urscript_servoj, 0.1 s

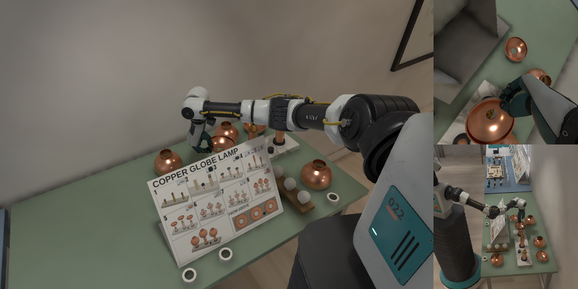R joints 9 60 66 61 -85 -44, 290 -658 154, -52 -22 -83, 76 32 -56, 0, tips 16 41 124, 24 54 125, 6 54 125, -10 43 56, -22 42 51. Torso joints 457. Base. Camera 311 174 857, -5 -77 -64, -99 10 -5
servoj([0.1633, 1.0502, 1.1449, 1.0622, -1.4812, -0.7676])
rq_move(255)
set_thumb([0.016, 0.041, 0.124])
set_index([0.024, 0.054, 0.125])
set_middle([0.006, 0.054, 0.125])
set_ring([-0.010, 0.043, 0.056])
set_little([-0.022, 0.042, 0.051])
set_torso([0.457])
set_base([0.000, 0.000, 0.0000])

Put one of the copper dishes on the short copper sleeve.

servoj([0.1674, 1.0415, 1.1374, 1.0501, -1.4777, -0.7741])
set_thumb([0.018, 0.051, 0.121])
set_index([0.022, 0.047, 0.122])
set_middle([0.006, 0.050, 0.122])
set_ring([-0.010, 0.042, 0.056])
set_little([-0.022, 0.042, 0.050])
set_base([0.000, 0.000, -0.0006])
